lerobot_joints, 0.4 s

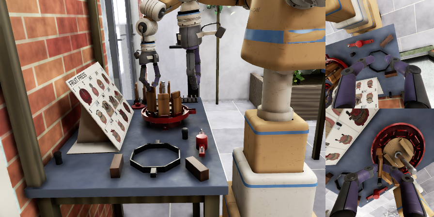R joints 100 -6 -123 57 -65 26 -69, 473 -99 179, 0 0 -100, -71 -71 0, 3, tips 0 -10 145, 0 10 146. L joints 128 36 -124 124 -62 25 70, 310 248 275, -9 -6 -99, 23 97 -8, 22, tips 0 19 146, 0 -19 146. Torso joints 592. Base. Camera 353 950 441, 7 -94 -32, -100 -5 -5
{"right_j1.pos": 100.4, "right_j2.pos": -6.1, "right_j3.pos": -123.3, "right_j4.pos": 56.6, "right_j5.pos": -65.4, "right_j6.pos": 26.3, "right_j7.pos": -69.4, "right_grip.pos": 3, "right_thumb_x.pos": 0.0, "right_thumb_y.pos": -9.6, "right_thumb_z.pos": 145.4, "right_index_x.pos": 0.0, "right_index_y.pos": 10.2, "right_index_z.pos": 146.1, "left_j1.pos": 128.4, "left_j2.pos": 36.2, "left_j3.pos": -124.2, "left_j4.pos": 124.1, "left_j5.pos": -62.1, "left_j6.pos": 24.9, "left_j7.pos": 70.5, "left_grip.pos": 17, "left_thumb_x.pos": 0.0, "left_thumb_y.pos": 19.2, "left_thumb_z.pos": 145.9, "left_index_x.pos": 0.0, "left_index_y.pos": -19.2, "left_index_z.pos": 146.3, "t1.pos": 591.8, "forward.pos": 0.0, "left.pos": 0.0, "turn_left.pos": 0.0}

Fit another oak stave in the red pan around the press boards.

{"right_j1.pos": 99.1, "right_j2.pos": -8.2, "right_j3.pos": -125.0, "right_j4.pos": 53.1, "right_j5.pos": -65.3, "right_j6.pos": 28.1, "right_j7.pos": -70.3, "right_grip.pos": 0, "right_thumb_x.pos": 0.0, "right_thumb_y.pos": 3.8, "right_thumb_z.pos": 139.3, "right_index_x.pos": 0.0, "right_index_y.pos": -10.9, "right_index_z.pos": 135.9, "left_j1.pos": 128.4, "left_j2.pos": 36.2, "left_j3.pos": -124.2, "left_j4.pos": 124.1, "left_j5.pos": -62.1, "left_j6.pos": 24.9, "left_j7.pos": 70.5, "left_grip.pos": 17, "left_thumb_x.pos": 0.0, "left_thumb_y.pos": 19.2, "left_thumb_z.pos": 145.9, "left_index_x.pos": 0.0, "left_index_y.pos": -19.8, "left_index_z.pos": 146.2, "t1.pos": 591.8, "forward.pos": -0.1, "left.pos": 0.0, "turn_left.pos": 0.0}
